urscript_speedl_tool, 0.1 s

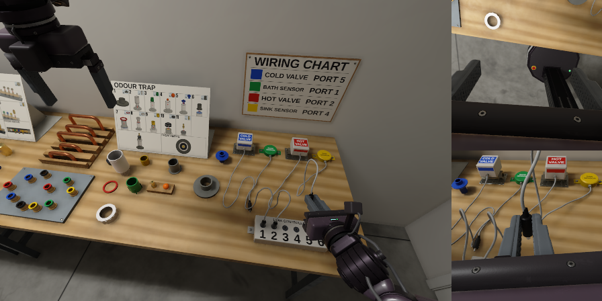R 240 523 284, -6 43 90, 100 0 6, 12. L -278 229 336, 0 100 0, 100 0 -7, 110. Base. Camera 715, 0 74 67, 100 0 0

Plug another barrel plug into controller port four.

speedl(in_tool([-0.203, -0.035, -0.001, -0.05, 0.66, 0.04]), a=5) # right
rq_move(255) # right
speedl(in_tool([0.000, 0.000, 0.000, 0.00, 0.00, 0.00]), a=5) # left
rq_move(0) # left
set_base([0.000, 0.000, 0.00])
